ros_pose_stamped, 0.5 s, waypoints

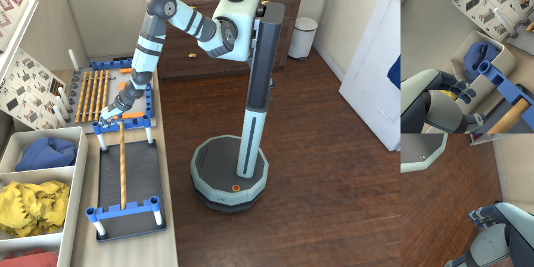R -97 -347 558, -15 -52 -84, 96 12 -25, 81, tips 13 -10 103, 18 89 104, 3 90 105, -11 90 102. L 406 530 1030, 7 3 -100, -90 -43 -8, 25, tips 12 -21 104, 20 -58 105, 6 -58 106, -8 -34 55. Base. Camera -133 1213 1854, 18 -65 -74, -96 -26 0
right_pose: {position: {x: -0.0968, y: -0.3468, z: 0.5576}, orientation: {x: 0.608, y: 0.741, z: -0.260, w: 0.112}}
right_gripper: {position: 0.0806}
right_thumb: {thumb_x: 0.0125, thumb_y: -0.0104, thumb_z: 0.1033}
right_index: {index_x: 0.0177, index_y: 0.0890, index_z: 0.1043}
right_middle: {middle_x: 0.0033, middle_y: 0.0896, middle_z: 0.1053}
right_ring: {ring_x: -0.0105, ring_y: 0.0899, ring_z: 0.1022}
left_pose: {position: {x: 0.4063, y: 0.5300, z: 1.0304}, orientation: {x: -0.847, y: 0.531, z: -0.024, w: 0.032}}
left_gripper: {position: 0.0251}
left_thumb: {thumb_x: 0.0121, thumb_y: -0.0206, thumb_z: 0.1044}
left_index: {index_x: 0.0196, index_y: -0.0583, index_z: 0.1050}
left_middle: {middle_x: 0.0057, middle_y: -0.0582, middle_z: 0.1055}
left_ring: {ring_x: -0.0083, ring_y: -0.0337, ring_z: 0.0555}
base: {forward: 0.0000, left: 0.0000, turn_left: 0.000}

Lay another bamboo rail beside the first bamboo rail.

right_pose: {position: {x: -0.0970, y: -0.3466, z: 0.5577}, orientation: {x: 0.609, y: 0.742, z: -0.260, w: 0.112}}
left_pose: {position: {x: 0.5203, y: 0.3783, z: 0.9823}, orientation: {x: -0.840, y: 0.535, z: -0.053, w: 0.077}}
left_gripper: {position: 0.0253}
left_thumb: {thumb_x: 0.0122, thumb_y: -0.0204, thumb_z: 0.1045}
left_index: {index_x: 0.0196, index_y: -0.0583, index_z: 0.1049}
left_middle: {middle_x: 0.0057, middle_y: -0.0582, middle_z: 0.1056}
left_ring: {ring_x: -0.0083, ring_y: -0.0333, ring_z: 0.0553}
base: {forward: -0.0001, left: 0.0000, turn_left: 0.000}
